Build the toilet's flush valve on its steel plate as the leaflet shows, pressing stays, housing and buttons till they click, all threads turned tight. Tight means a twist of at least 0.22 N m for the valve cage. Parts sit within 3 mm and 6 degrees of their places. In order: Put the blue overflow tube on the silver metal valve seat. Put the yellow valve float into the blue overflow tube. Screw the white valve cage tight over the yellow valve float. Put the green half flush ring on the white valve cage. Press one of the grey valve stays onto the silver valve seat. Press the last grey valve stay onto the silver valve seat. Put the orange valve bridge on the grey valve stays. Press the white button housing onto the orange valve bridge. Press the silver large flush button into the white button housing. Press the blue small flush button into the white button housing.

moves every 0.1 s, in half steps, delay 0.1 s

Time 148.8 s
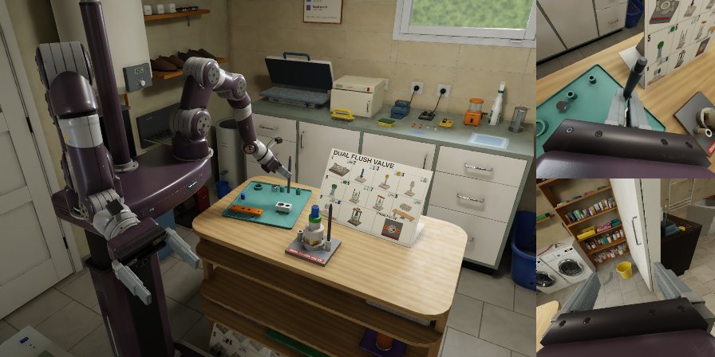C527 R457619381573531439434510426094e403537437 L521688617570570514519500402010e466583589

L514498385498544499500
L514498385498546499500
L514498382499548497500
L514498382497550496500
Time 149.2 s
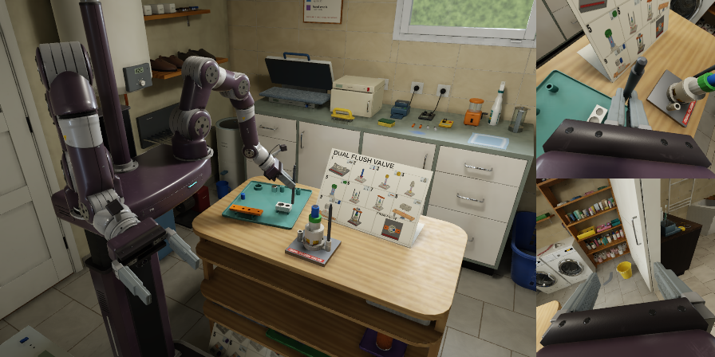C527 R457620381573531439434510426094e403537437 L524688594571570492488500401010e470582584

L511498383497550496500
L511500383496552498500
L511498383496552498500
L508500388497550496500
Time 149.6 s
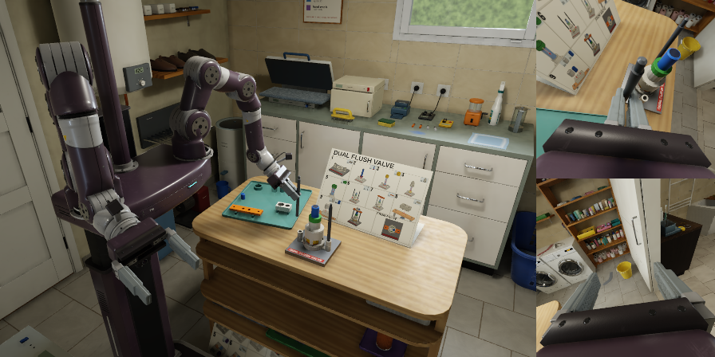C527 R457620381573531439434510426094e403537437 L527688570564569466454500411010e476582578

L504506411497542496500
L501512438499530497500
L500508469498516499500
hold
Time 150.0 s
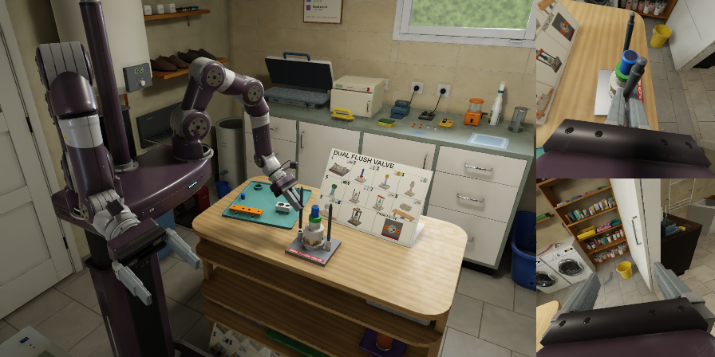C527 R457620381573531439434510426094e403537437 L528690556556568452435500424010e481585575

hold
hold
hold
L498502499503500499500
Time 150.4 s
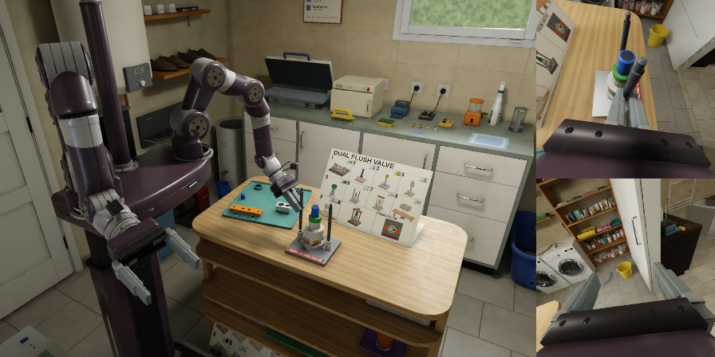C527 R457620381573531439434510426094e403537437 L528690556556567452435499424010e482585575

L497506501
L496510503
L496512503
L497514501
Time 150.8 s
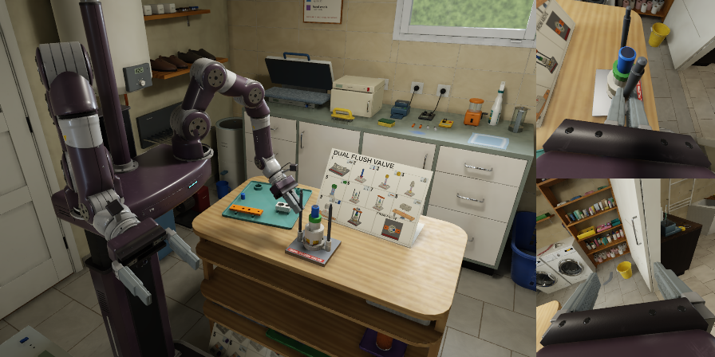C527 R457620381573531439434510426094e403537437 L528692556556568452435500424010e482587575

L498514499
L498510499
hold
hold
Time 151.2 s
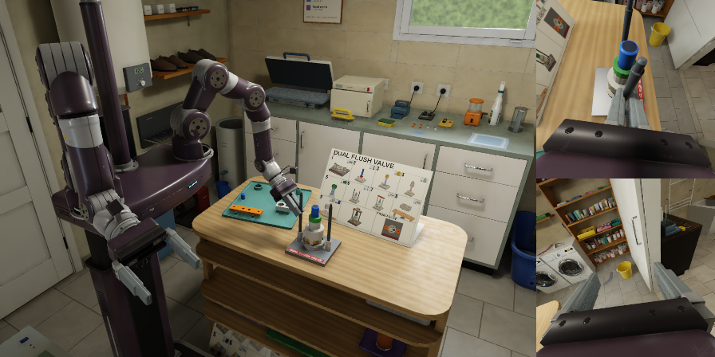C527 R457620381573531439434510426094e403537437 L528695556556568452435500424010e482589575

hold
hold
hold
L496500500
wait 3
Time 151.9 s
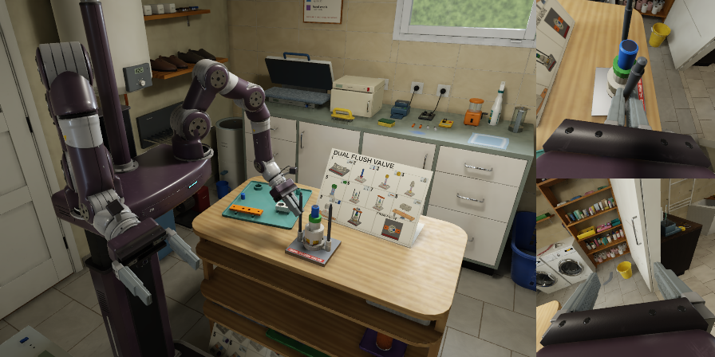C527 R457620381573531439434510426094e403537437 L528695556557567452435501424010e482589576

L496514498
L496528498
L499532497
L502526496
L500526496
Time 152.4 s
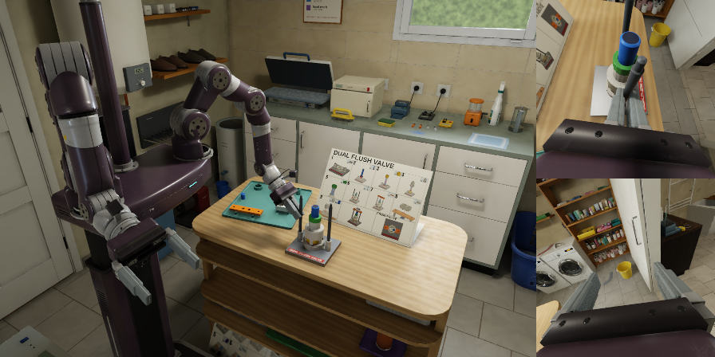C527 R456619381573531439434510426094e403537437 L528698556557566452435501424010e483593576

hold
hold
hold
L496508498
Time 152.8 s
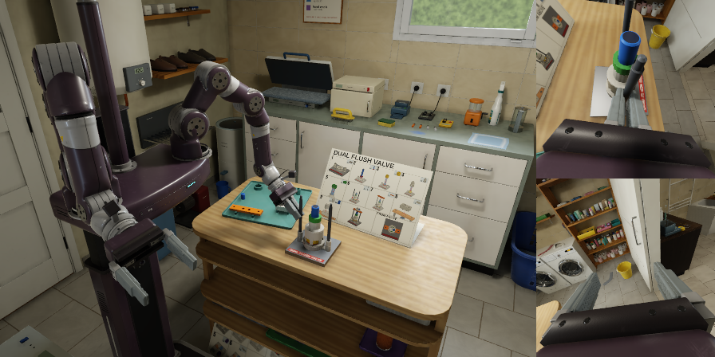C527 R456620381573531439434510426094e403537437 L528698556558566452435501424010e483594576

L495496502
L495492502
hold
hold
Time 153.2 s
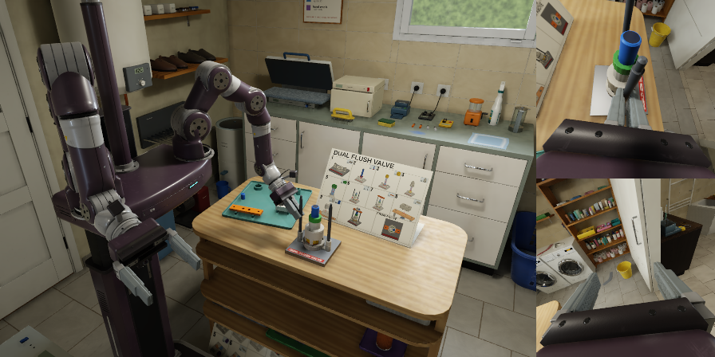C527 R457620381573531439434510426094e403537437 L528698556556567452435500424010e482592576

hold
L495492502500500500512
hold
hold
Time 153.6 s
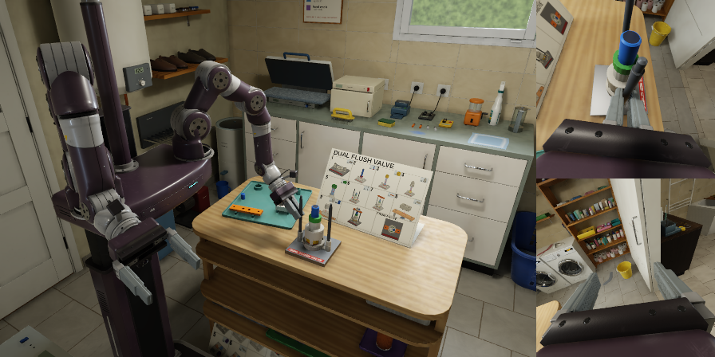C527 R457619381573531439434510426094e403537437 L528698556556567452435501424022e482591576

hold
hold
hold
hold
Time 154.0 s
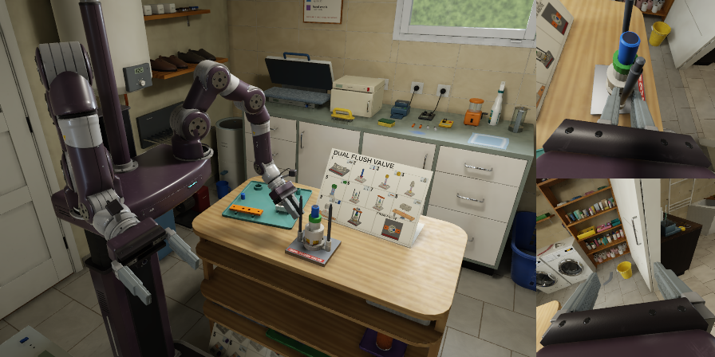C527 R457620381573531439434510426094e403537437 L528697557556568452435500424022e482591576

L482478514
L463460531500500500538
L445466549502496501500
L435488559501494503500
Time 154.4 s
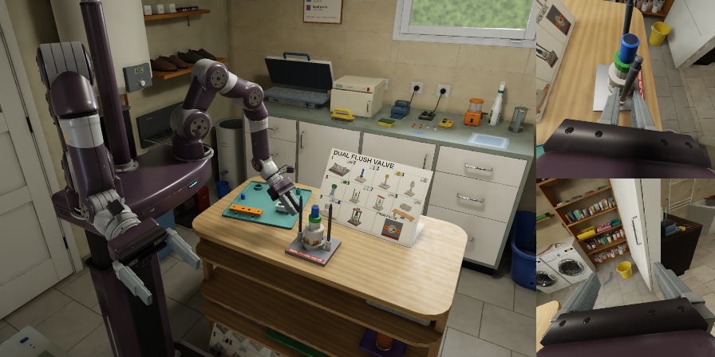C527 R457620381573531439434510426094e403537437 L523693561556568453435501424043e477586580

L428510569501492503500
L427524576503488504500
L428530578503486504500
L429530576501484503500
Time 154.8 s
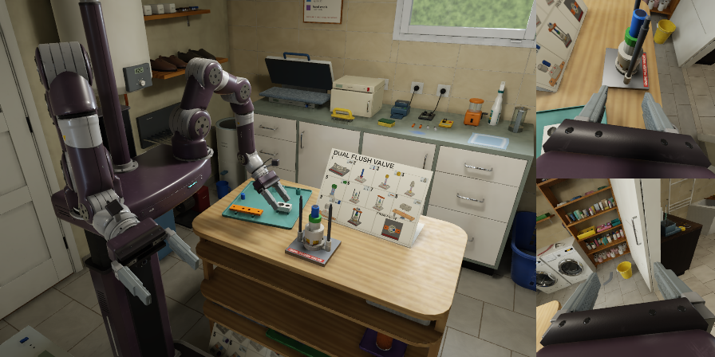C527 R457620381573531439434510426094e403537437 L510694574558569457440501420060e468587589

L426532577501482503500
L426530577502482501500
L426530577502482501500
L428530578502482501500
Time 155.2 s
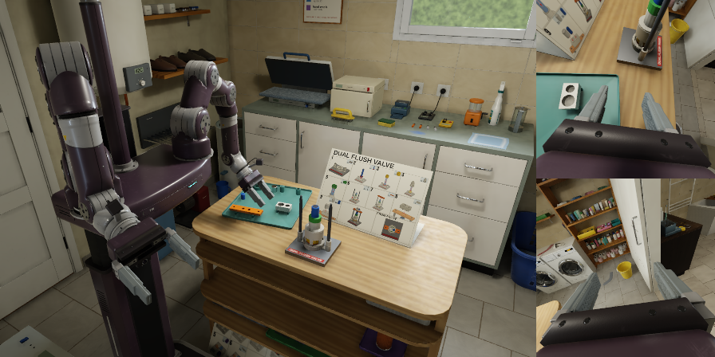C527 R457619381573531439434510426094e403537437 L495701590562570465450501413060e455593599

L429530576500482500500
L431530573500482500500
L445532558500486500500
L464532538
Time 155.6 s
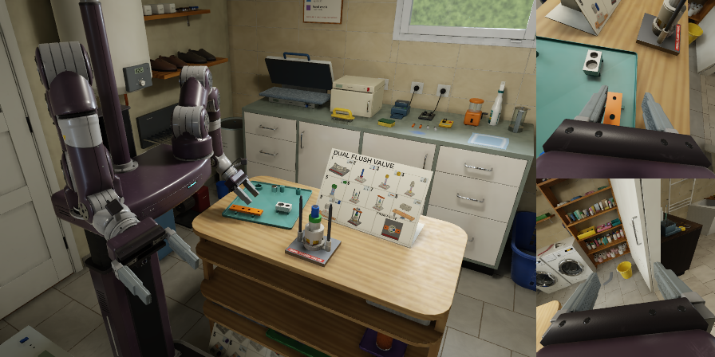C527 R456619381573531439434510426094e403537437 L479708608568569473463501407060e438602607

L482522518502496501500
hold
hold
hold
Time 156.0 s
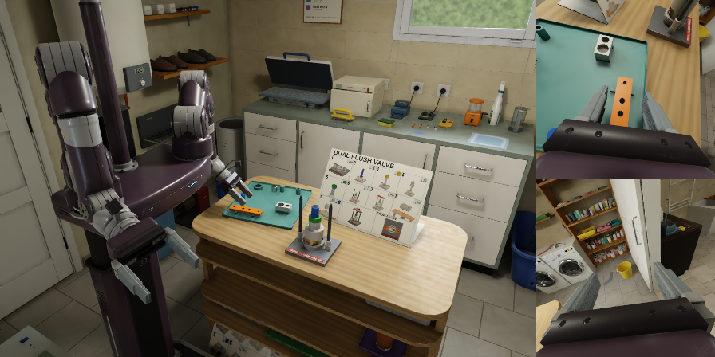C527 R456619381573531439434510426094e403537437 L475711612568569475465501406060e436605608

hold
hold
L503500499
hold
hold
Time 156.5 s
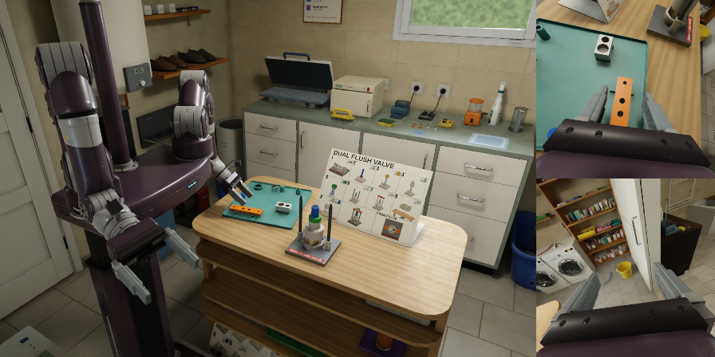C527 R456619381573531439434510426094e403537437 L476712612568569475465501406060e436605608

L501498498
hold
hold
L497518501
L496536503501500503500
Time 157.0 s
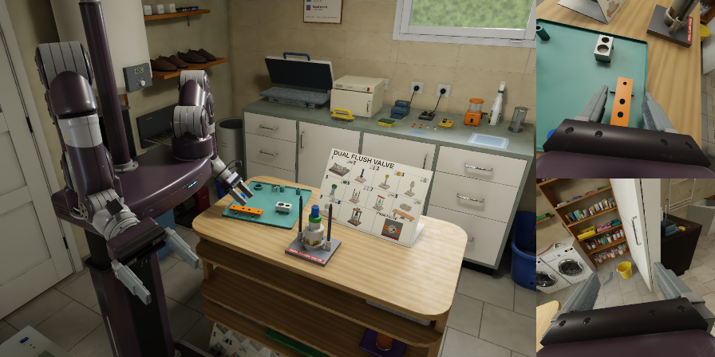C527 R456619381573531439434510426094e403537437 L476713612568569475465501406060e436607608

L497544501
L498538499
L499532497
L499524497
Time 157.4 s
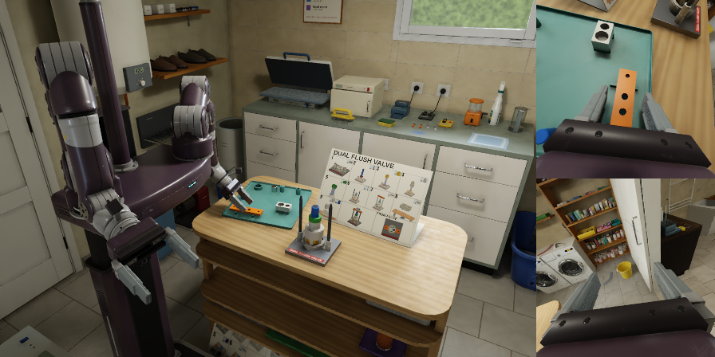C527 R456619381573531439434510426094e403537437 L475721612567570475465501406060e436615608

L499512497
hold
hold
L501498498500500500460
L501498498500500500460
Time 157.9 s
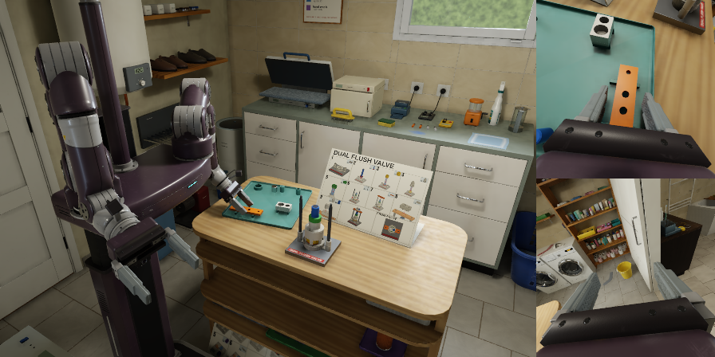C527 R456619381573531439434510426094e403537437 L475723612567570476465501406060e436616608

L500498500500500500460
L500500500500500500465
hold
hold
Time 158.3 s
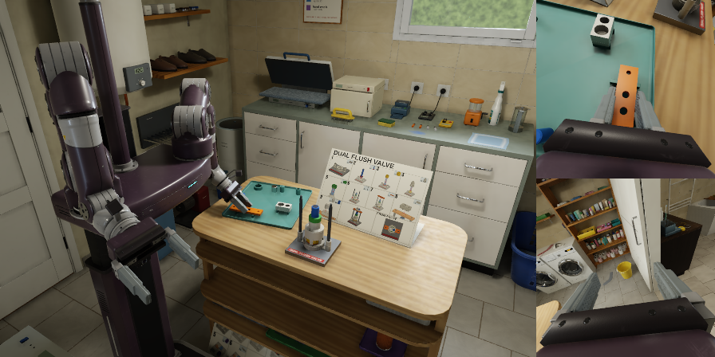C527 R456619381573531439434510426094e403537437 L475723612567570475465501406035e436617608

L512472490499502502500
L527448482500504504500
L550442467501508512500
L573446451503512517500
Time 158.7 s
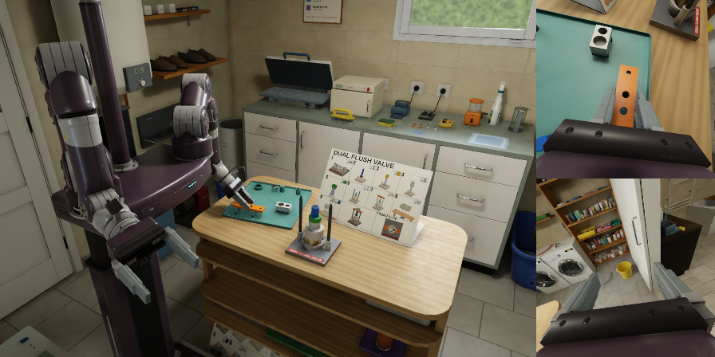C527 R456619382573531439434510426094e403537437 L481715609563573474463500407035e442606607

L583450445506514519500
L585450446507514517500
L584450448510512516500
L584450448511512514500
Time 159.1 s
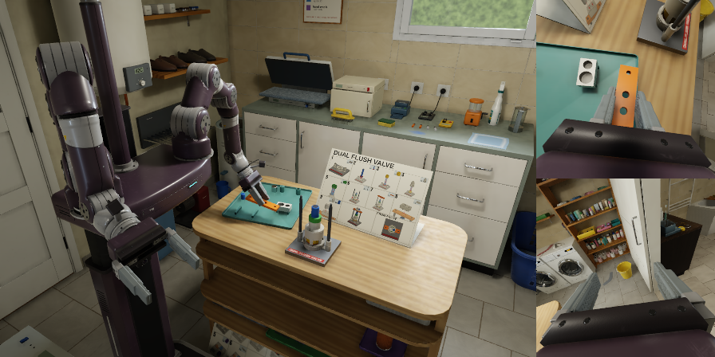C527 R457620381573531439434510426094e403537437 L496706599552581473455499411035e457595601

L584450448513510511500
L583450449512508508500
L585448450511506505500
L589448450507506499500
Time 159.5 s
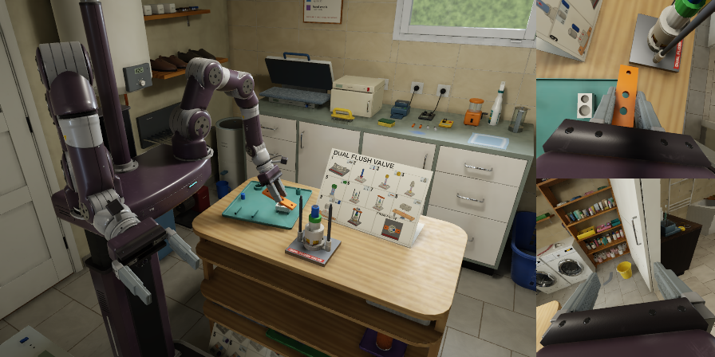C527 R457620381573531439434510426094e403537437 L514696589543587478450503414035e473582587

L590446448502504492500
L589444446495504487500
L584442439489502481500
L576442432484502479500
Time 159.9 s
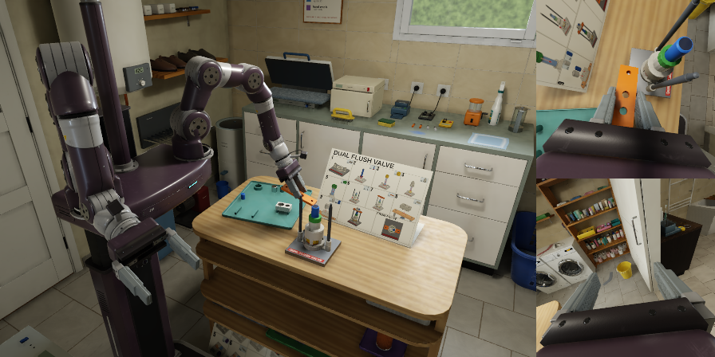C527 R457620381573531439434510426094e403537437 L535684575549584476448506415035e482573574

L567438424482500478500
L554438417479500479500
L537446425480500481500
L525458441483500485500
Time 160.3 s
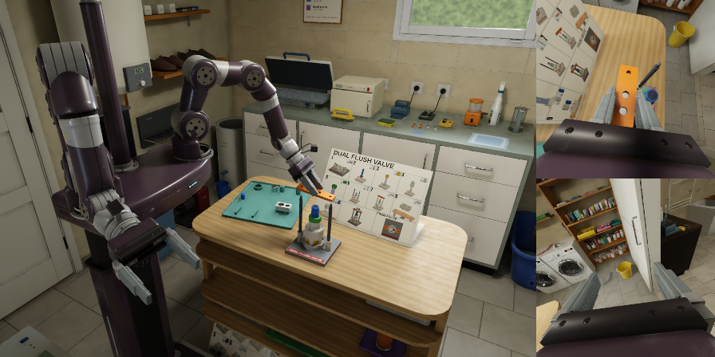C527 R457620381573531439434510426094e403537437 L546672559560573466448503414035e483569566

L512476466
hold
hold
hold
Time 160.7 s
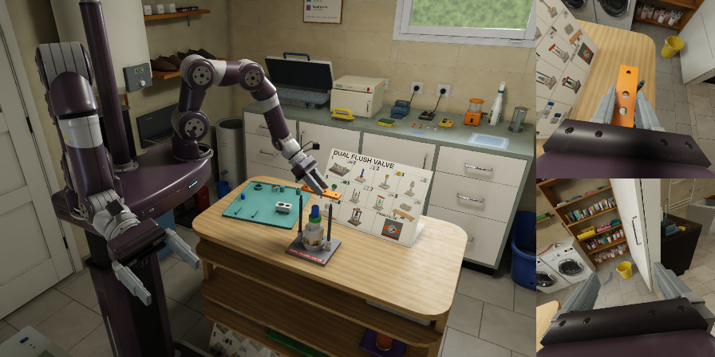C527 R457620381573531439434510426094e403537437 L548670554562569463448501414035e482569564

hold
hold
L497496501
hold
L497498501
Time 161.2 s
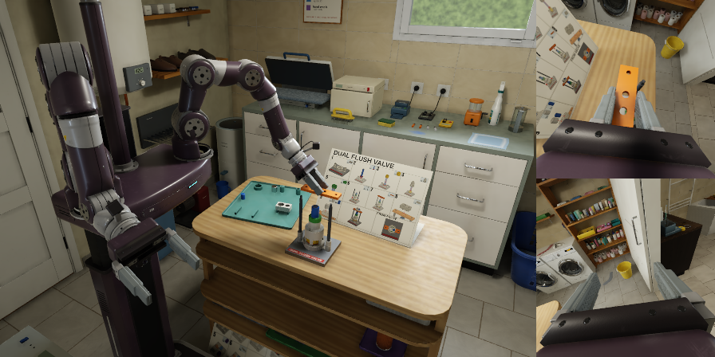C527 R457620381573531439434510426094e403537437 L548669555562569463448501414035e482569564

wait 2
L484500479
L470500461
L468502460
L478500472
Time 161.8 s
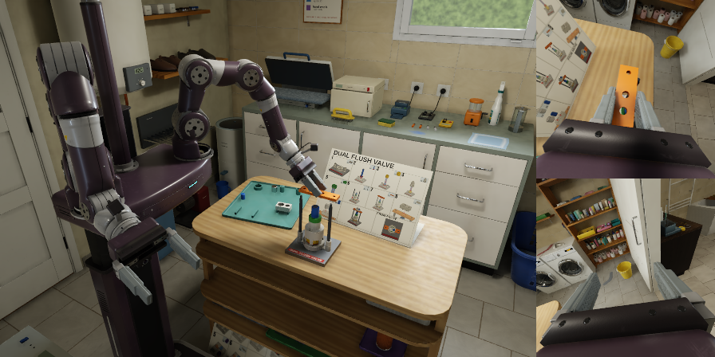C527 R457620381573531439434510426094e403537437 L545670551562569463448501414035e481568561

L489502486
L497504496
L500506500
hold
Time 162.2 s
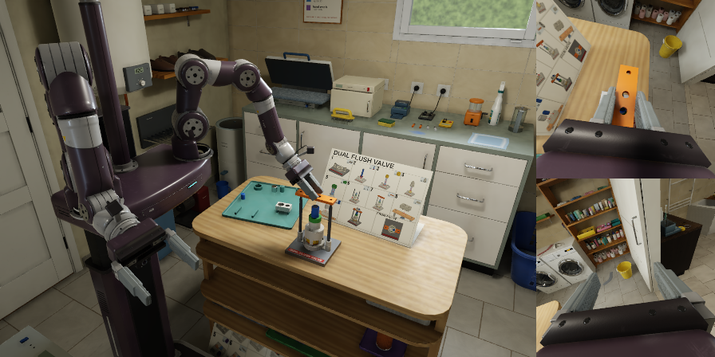C527 R457620381573531439434510426094e403537437 L543671547562569463448501414035e480568559

L497504501
L497506501
L498516499
L498522499
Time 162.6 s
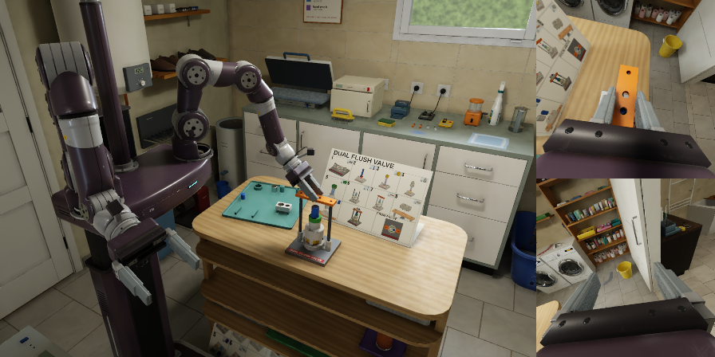C527 R457620381573531439434510426094e403537437 L543672547562569463448501415035e481570560

L497516501
hold
hold
hold
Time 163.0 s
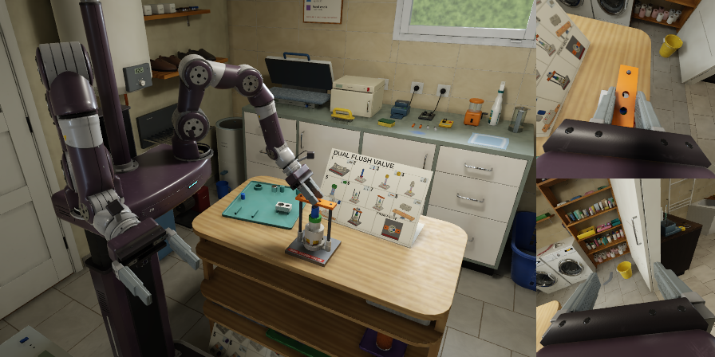C527 R457620381573531439434510426094e403537437 L543675547562569463448501414035e481572560

L498500499500500500510
L498500499500500500509
hold
hold
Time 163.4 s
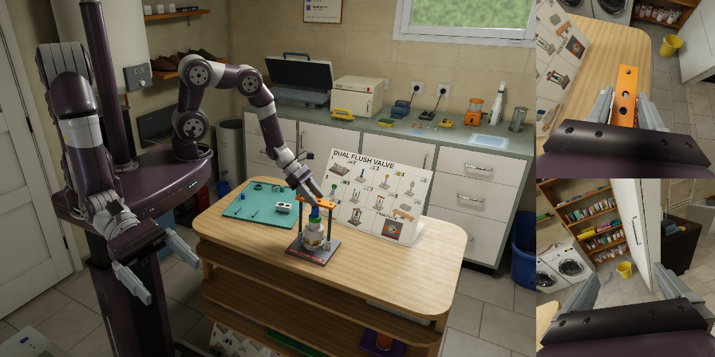C527 R457620381573531439434510426094e403537437 L543675547562569463448501414044e481572560

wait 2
L499468502
L497442505500500500516
L487446531501498503500
L474468558503496504500
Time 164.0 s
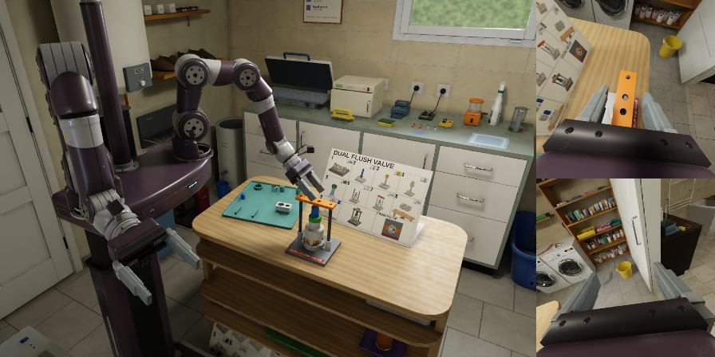C527 R457620381573531439434510426094e403537437 L542667549562570464449501414060e478565560

L467494582501494503500
L463510593501494503500
L463518598501492503500
L461520597501492503500
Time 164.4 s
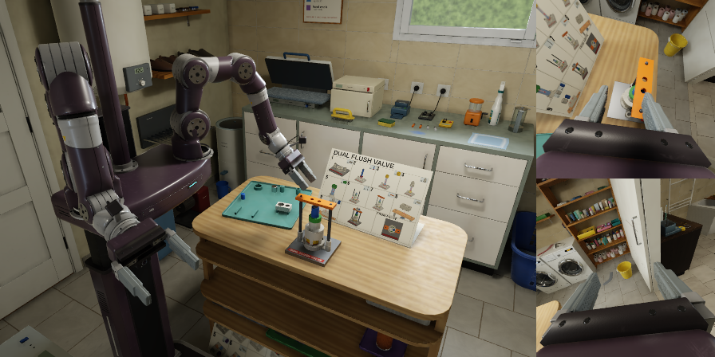C527 R457620381573531439434510426094e403537437 L535668568562571467453501412060e475565571

L459520596502490501500
L459520596500490500500
L459520598500490500500
L461520597500492500500
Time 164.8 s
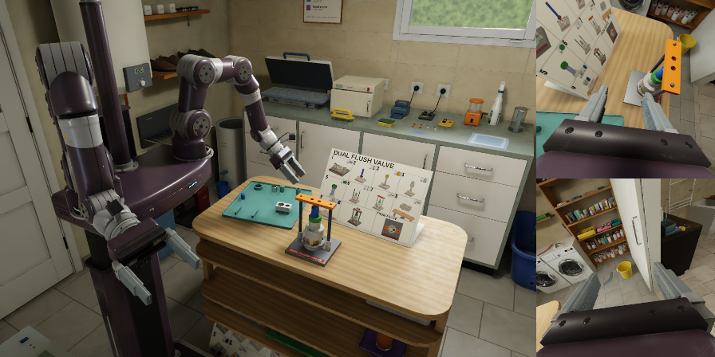C527 R457620381573531439434510426094e403537437 L527673588564571471458500409060e470569584

L463520598501492498500
L462526595501492498500
L466540583501492498500
L472558571501492498500
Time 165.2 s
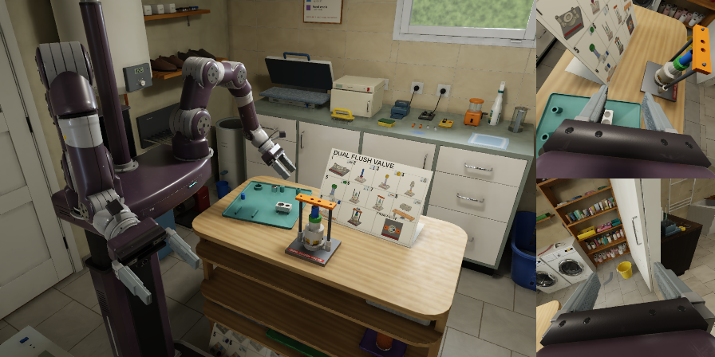C527 R457619381573531439434510426094e403537437 L520677606566570473462500407060e466574593

L481576548
L488586525501498498500
L493594510
L496592503
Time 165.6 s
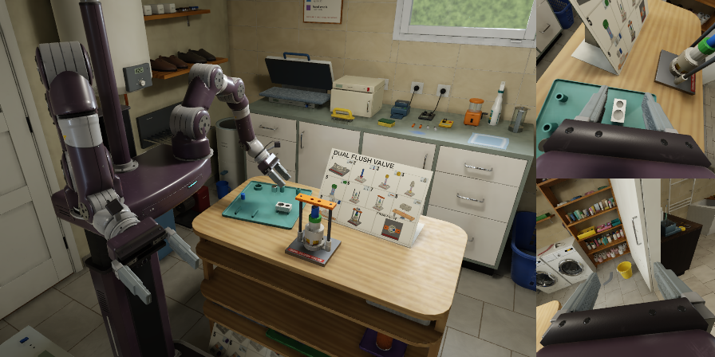C527 R457619381573531439434510426094e403537437 L517694614568569474464500407060e464590602

L498578499
L499558497
L498530499
L498510499
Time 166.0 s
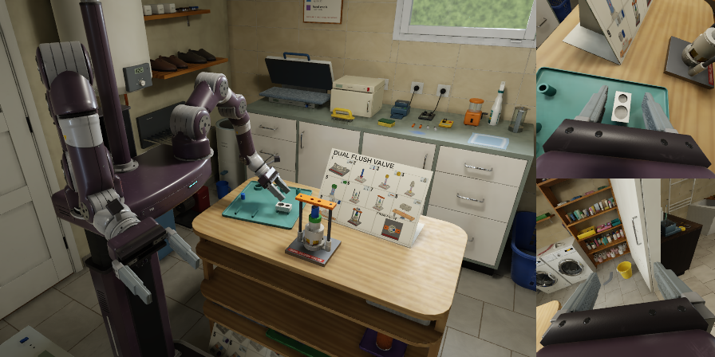C527 R457619381573531439434510426094e403537437 L517709615568569474464500407060e464606604

hold
hold
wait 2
L499498497
L500498496
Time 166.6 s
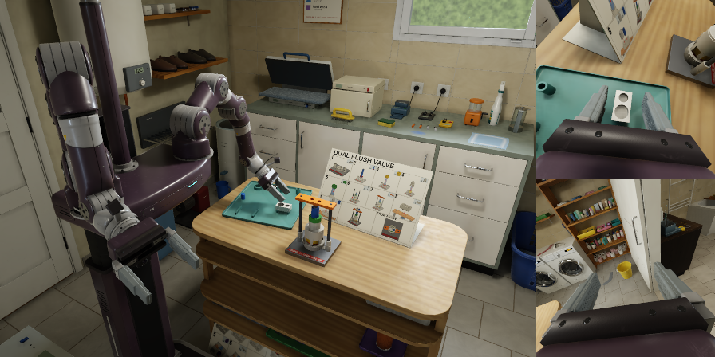C527 R457619381573531439434510426094e403537437 L516709615568569475465501406060e465607604

hold
hold
hold
L500518500
L501536498
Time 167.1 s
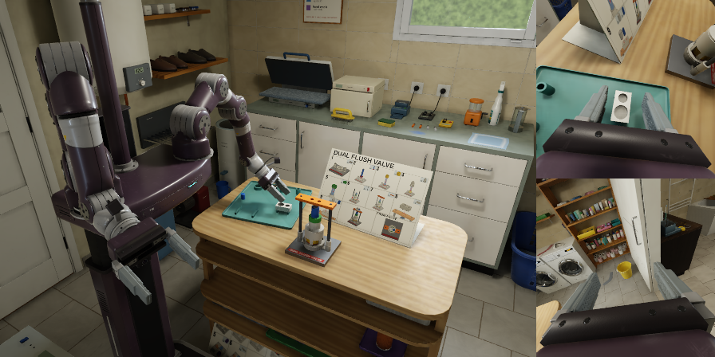C527 R457619381573531439434510426094e403537437 L517710615568569475465501406060e465607604

L501542498
L500538500
L498530499
L496522498
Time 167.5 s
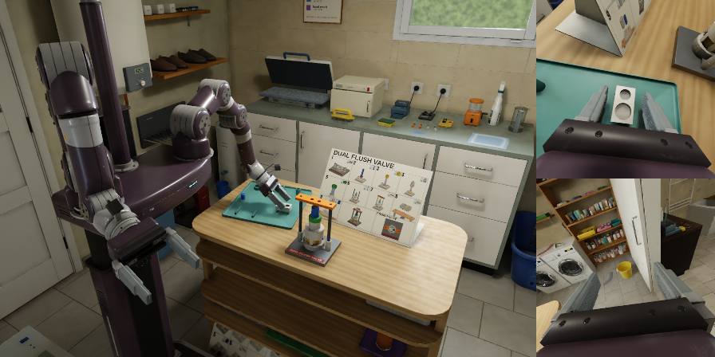C527 R457619381573531439434510426094e403537437 L517719614568569474464500407060e465617604

L498510499
hold
hold
L499498497502500501460
L498498499502500501460
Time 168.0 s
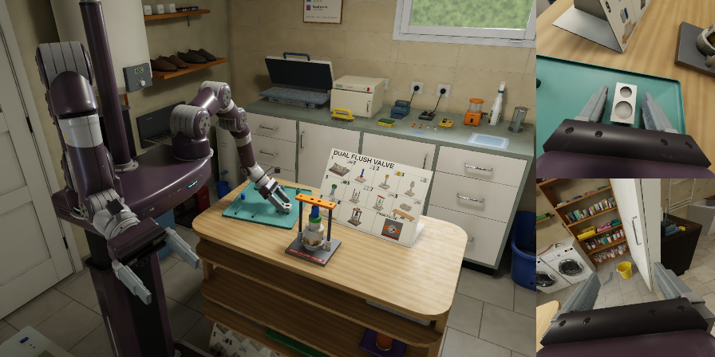C527 R457619381573531439434510426094e403537437 L517721615568569475465501406060e465618603

L498498499500500500460
L500498500500500500465
L501498498
hold
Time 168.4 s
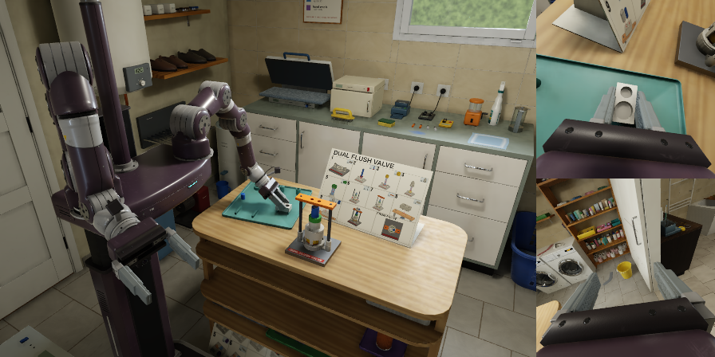C527 R457619381573531439434510426094e403537437 L517721615567570475465501406035e465618603

hold
L498470499
L498444499
L498426499
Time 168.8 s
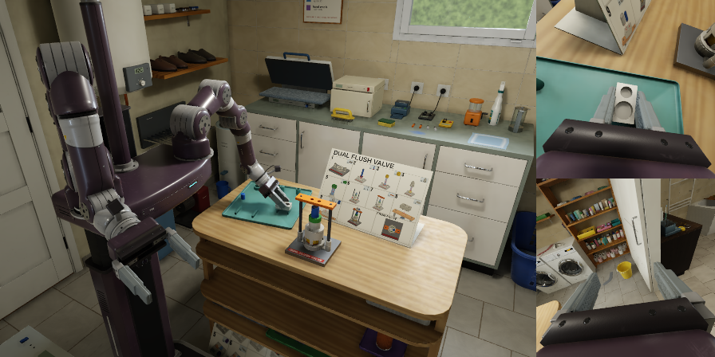C527 R457619381573531439434510426094e403537437 L517715615567570476465501406035e465612604

L499420497498500499500
L502406496
L504396491
L511396474498504499500
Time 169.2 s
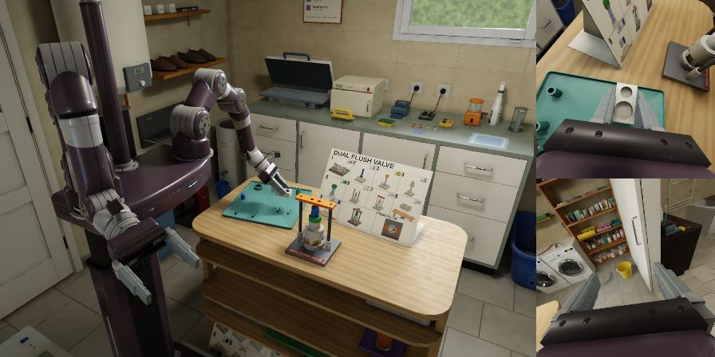C527 R457619381573531439434510426094e403537437 L517697614568570476466501406035e465594602

L517402452497506501500
L525422430499506502500e513426446
L533438414499508502500
L536452404499508502500
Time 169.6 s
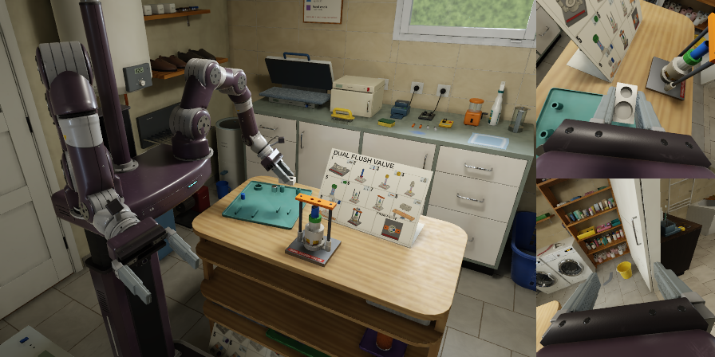C527 R457619381573531439434510426094e403537437 L522681602566571474462501407035e467578592

L536460400499510502500
L536464400499510502500
L537462402500510500500
L537462402500510500500
